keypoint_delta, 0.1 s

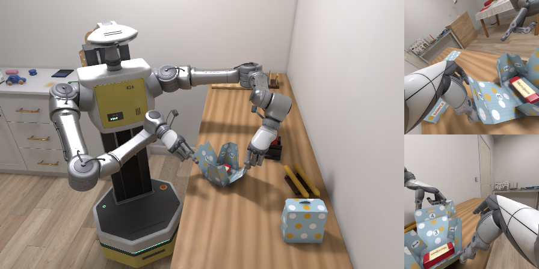R -37 702 907, 74 64 -20, 7 -37 -93, 73, tips 9 -11 133, 16 110 135, 7 47 80, -11 43 71. L 177 695 853, -8 100 3, 53 1 85, 31, tips 14 -18 123, 17 -83 124, 7 -47 80, -11 -43 71. Base. Camera 1643, -1 55 83, 100 1 0

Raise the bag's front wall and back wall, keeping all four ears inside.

R516492488502498496501502504t500500500i500502499m500500500r500500500 L475487518496499497500499504t500500500i500500500m500500499r500500501 B500500500
